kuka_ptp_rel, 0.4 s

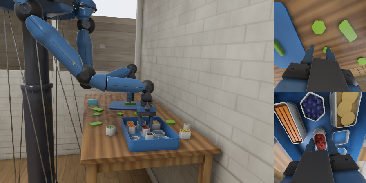R joints -32 35 51 0 -86 -90, 549 80 43, 0 0 -100, 84 54 0, 43. L joints 36 -5 119 0 -114 -36, 329 399 108, 0 0 -100, 0 -100 0, 42. Torso joints 788. Base. Camera 862 -929 434, -34 92 -18, 94 35 4

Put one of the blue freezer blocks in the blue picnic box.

R: PTP_REL {A1 -0.63, A2 -7.45, A3 19.08, A4 -0.11, A5 -11.97, A6 0.61}
R: GRIP(38.2)
